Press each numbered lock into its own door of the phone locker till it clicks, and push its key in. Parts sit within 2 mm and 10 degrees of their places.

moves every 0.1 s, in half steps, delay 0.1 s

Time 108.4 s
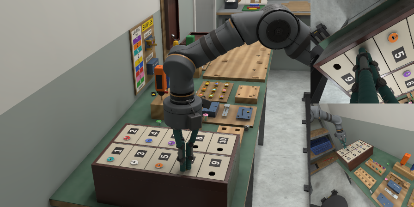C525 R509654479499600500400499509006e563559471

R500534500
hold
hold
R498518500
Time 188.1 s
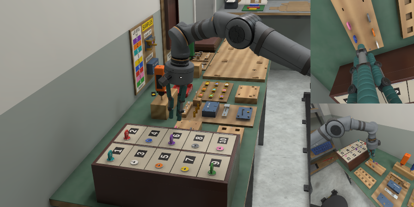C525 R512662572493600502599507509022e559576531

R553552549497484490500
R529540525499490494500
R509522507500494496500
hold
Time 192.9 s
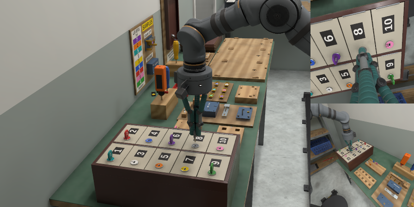C525 R520646512500600500598500522006e571554487

R500510498
R500510500
R500512500
R500512500
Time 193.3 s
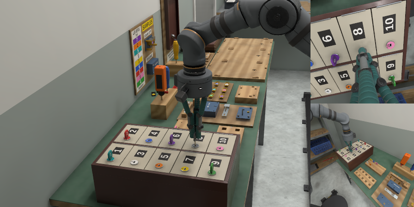C525 R520648511500600500598500522006e570555487

R500510500
R500510500
R500512500
R500512500
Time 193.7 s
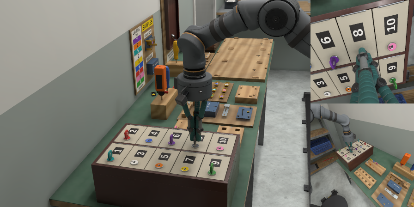C525 R520651511500600500598500522006e570556487

R500510500
R500506500
hold
hold
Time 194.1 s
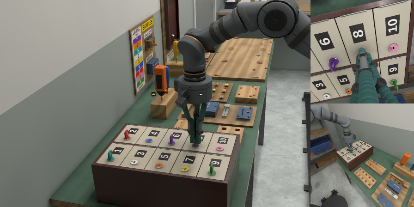C525 R520652511499600500598501522006e570557487

hold
R500500500
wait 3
R500500500500500500515
hold
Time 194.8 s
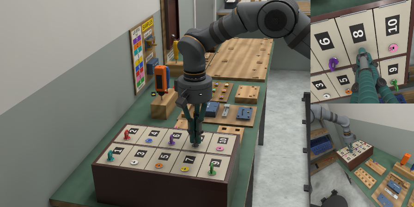C525 R520652511500600500598500522006e570557487

hold
hold
hold
hold
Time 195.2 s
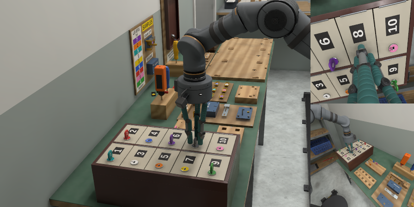C525 R520652511500600500598500522021e570557487

hold
R500490500
R500476502
R499464510
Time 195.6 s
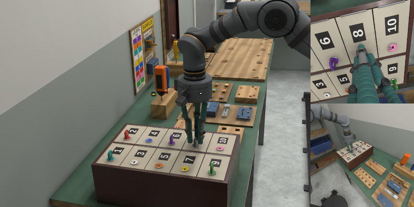C525 R520650511500600500598500522021e570556487

R496462523
R490480557
R484500594
R480520613
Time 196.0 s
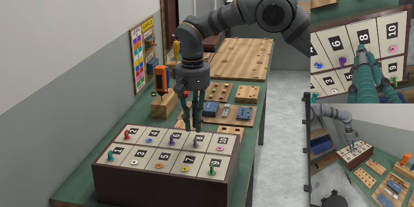C525 R519645520500600501598500522021e569554491

R478530617
R480534615
R482536615
R480540615
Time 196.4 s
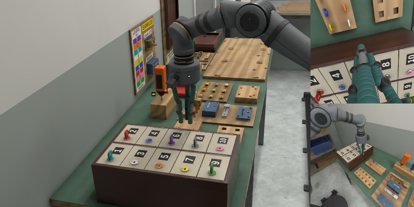C525 R515651545501600500598499522021e561562509

R480542613500502502500
R480546611e478566591
R481550609e481574590
R482554598
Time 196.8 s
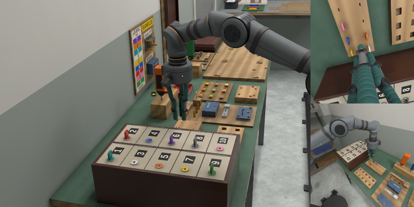C525 R510662573501600499598499521021e554579535

R485556582
R489546551
R492530523
R494512503
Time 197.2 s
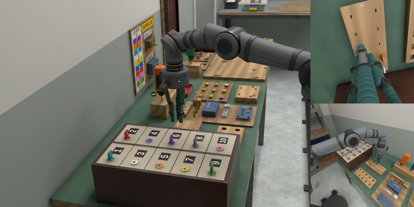C525 R509671585501600499598499521021e552589547

R498504498
hold
R498500502
R498500500
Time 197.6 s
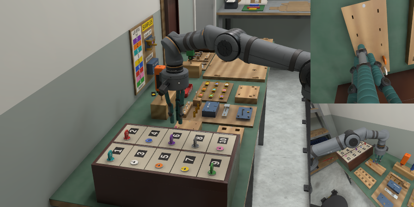C525 R508672585500600500598500521021e552590547

hold
hold
hold
R498512500
R496526500
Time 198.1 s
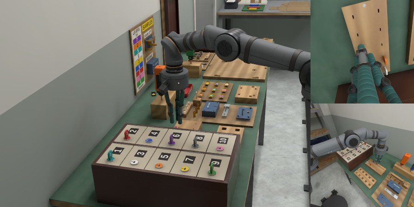C525 R508672585500600500598500521021e552591547

R496532500
R498532500
R500524500
R500516500500500500479
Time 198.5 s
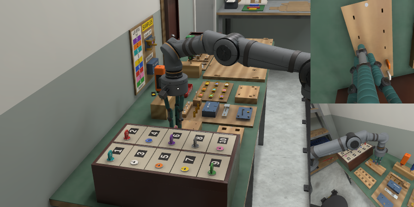C525 R507678585500600500598500521021e552595548

hold
R500502502
hold
hold
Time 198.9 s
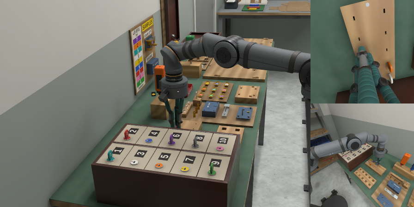C525 R508680585500600500598500521007e552596548

hold
hold
hold
hold
